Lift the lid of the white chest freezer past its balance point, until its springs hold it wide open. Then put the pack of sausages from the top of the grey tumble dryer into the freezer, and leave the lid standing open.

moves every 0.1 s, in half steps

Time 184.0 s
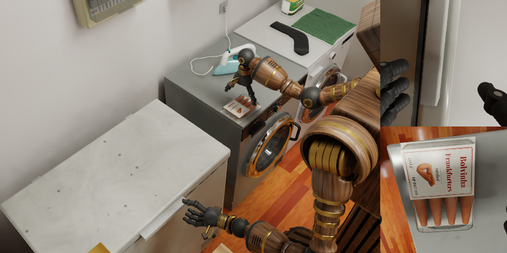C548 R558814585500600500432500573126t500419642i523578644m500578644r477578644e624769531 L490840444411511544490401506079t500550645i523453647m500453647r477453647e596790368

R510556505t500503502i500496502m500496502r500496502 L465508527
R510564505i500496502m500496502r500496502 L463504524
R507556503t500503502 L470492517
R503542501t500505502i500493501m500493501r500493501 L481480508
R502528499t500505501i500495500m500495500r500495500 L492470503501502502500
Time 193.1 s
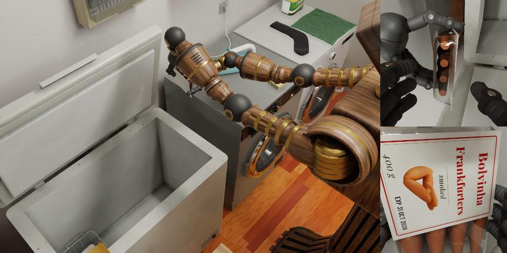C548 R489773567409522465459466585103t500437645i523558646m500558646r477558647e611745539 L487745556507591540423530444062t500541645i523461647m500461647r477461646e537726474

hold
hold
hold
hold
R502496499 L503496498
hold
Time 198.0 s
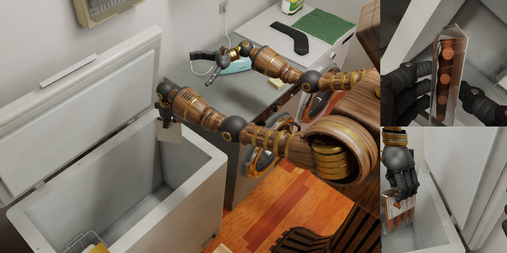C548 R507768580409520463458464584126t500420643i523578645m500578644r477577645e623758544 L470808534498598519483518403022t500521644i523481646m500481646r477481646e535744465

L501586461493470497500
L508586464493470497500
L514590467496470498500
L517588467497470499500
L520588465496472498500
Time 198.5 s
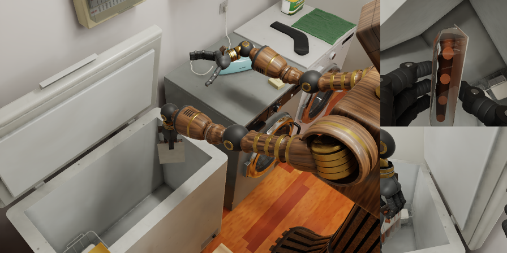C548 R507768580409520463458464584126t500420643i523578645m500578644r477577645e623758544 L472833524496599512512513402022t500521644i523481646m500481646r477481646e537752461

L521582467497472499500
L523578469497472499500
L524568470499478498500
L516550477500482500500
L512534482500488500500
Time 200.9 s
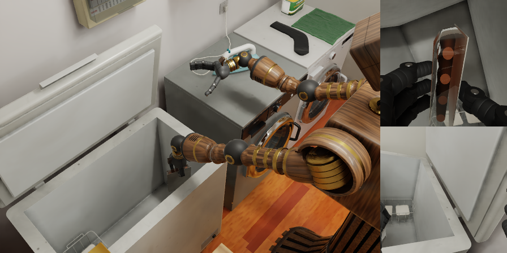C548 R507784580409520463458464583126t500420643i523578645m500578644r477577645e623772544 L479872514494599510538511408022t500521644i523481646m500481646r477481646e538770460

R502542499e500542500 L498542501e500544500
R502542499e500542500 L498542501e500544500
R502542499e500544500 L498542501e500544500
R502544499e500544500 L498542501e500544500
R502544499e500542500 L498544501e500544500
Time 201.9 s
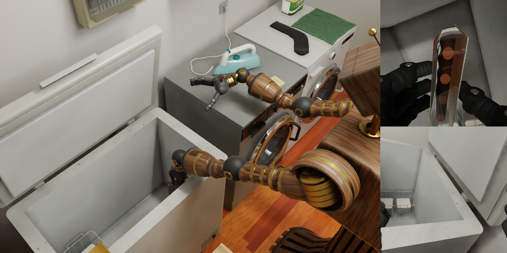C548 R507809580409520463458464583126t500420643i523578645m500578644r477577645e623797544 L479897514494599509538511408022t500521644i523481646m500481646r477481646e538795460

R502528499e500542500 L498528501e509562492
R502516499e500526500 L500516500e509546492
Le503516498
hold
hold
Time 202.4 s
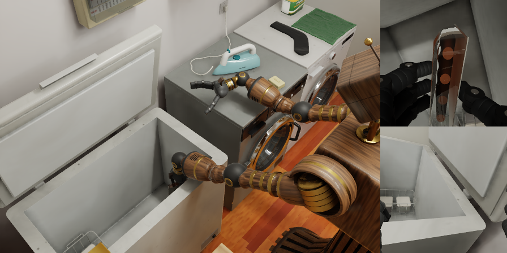C548 R507813580409519463458464583126t500420643i523578645m500578644r477577645e623803544 L478901514495599509538510408022t500521644i523481646m500481646r477481646e539804459

hold
Lt500486495i500508497r500509497
Lt500493498i500504499m500504499r500504499
L500496500t500501500i500499500m500499500r500499500
L500494500t500501500i500498500m500498500r500498500
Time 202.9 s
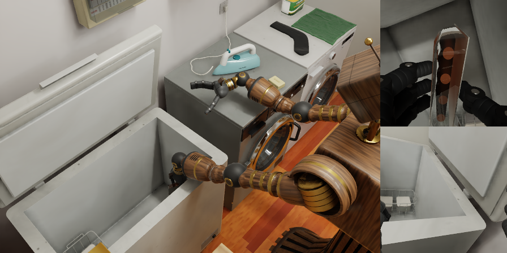C548 R507813580409520463458464583126t500420643i523578645m500578644r477577645e623803544 L478901514495599509538510408024t500522645i523481646m500480646r477480646e539804459

L500494500t500502500i500497500m500497500r500497500
L502496499t500503500i500496500m500496500r500496500
L500494500t500512500i500488500m500489500r500489500
L502486499t500519500i500481500m500481500r500481500
L502472499501500502500t500520500i500480500m500481500r500481500
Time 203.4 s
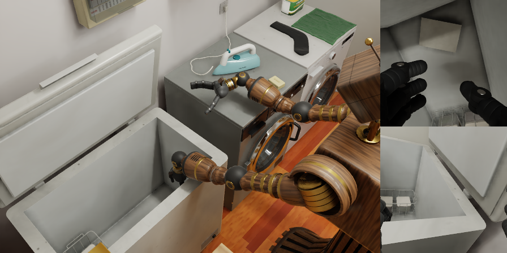C548 R507813580409519463458464583126t500420643i523578645m500578644r477577645e623803544 L478899514495599509538510408044t500531645i523469647m500470647r477469647e541808457

L502452499502500503500
L502434499502500503500i500493500m500493500
L502422499502500503500
L500410500502500503500
L500402500505500504500
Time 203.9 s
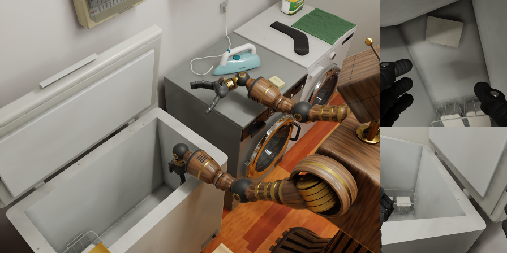C548 R507813580409519463458464583126t500420643i523578645m500578644r477577645e623803544 L478880514491599511537514408071t500545645i523456647m500456647r477456647e547819450

L500398500505500504500
L502400499502500503500
L500398500502500503500
L500400500503500505500
L500400500503500505500
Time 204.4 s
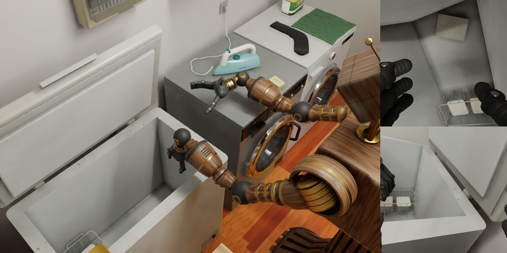C548 R507813580409519463458464583126t500420643i523578645m500578644r477577645e623803544 L479853514487598515537519409071t500545645i523456647m500456647r477456647e547819449

L500406500504500502500
L500412500504500502500
L502430499
L502456499501500502500
L500476500
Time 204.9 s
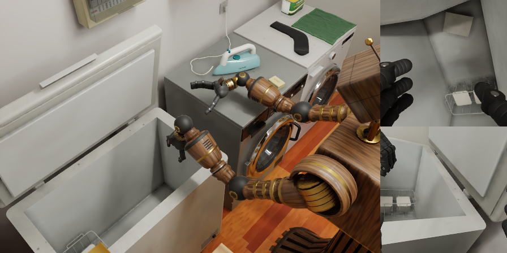C548 R507813580409519463458464583126t500420643i523578645m500578644r477577645e623803544 L479832514484597518536523410071t500545645i523456647m500456647r477456647e544815451

hold
hold
hold
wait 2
L500502500
hold
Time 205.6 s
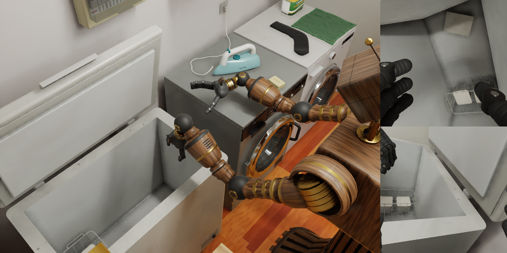C548 R507813580409519463458464583126t500420643i523578645m500578644r477577645e623803544 L479831514484597518536523410071t500545645i523456647m500456647r477456647e543814451

hold
hold
hold
hold
hold
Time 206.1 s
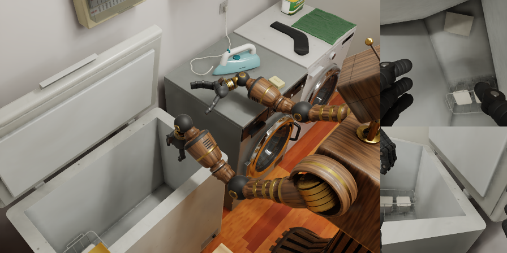C548 R507813580409519463458464583126t500420643i523578645m500578644r477577645e623803544 L479832514484597518536523410071t500545645i523456647m500456647r477456647e543814451

hold
hold
hold
hold
hold
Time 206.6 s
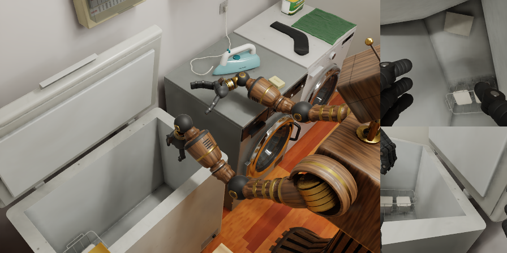C548 R507813580409519463458464583126t500420643i523578645m500578644r477577645e623803544 L479832514484597518536523410071t500545645i523456647m500456647r477456647e543814451

done
